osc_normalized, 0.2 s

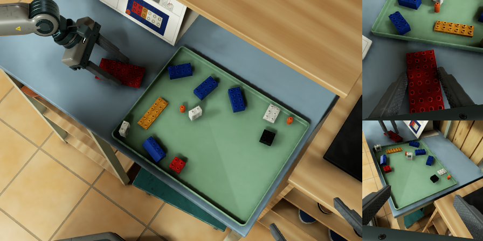R 529 -355 243, 41 64 -65, 84 -54 0, 128. L 633 241 28, 22 -56 -80, -93 -37 0, 63. Camera 293 -239 1140, 27 22 -94, 59 -81 -2

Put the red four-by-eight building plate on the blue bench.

[0.000, 0.000, 0.000, 0.000, 0.000, 0.000, -1.00, 0.002, -0.004, -0.021, 0.000, 0.000, 0.000, 0.18]
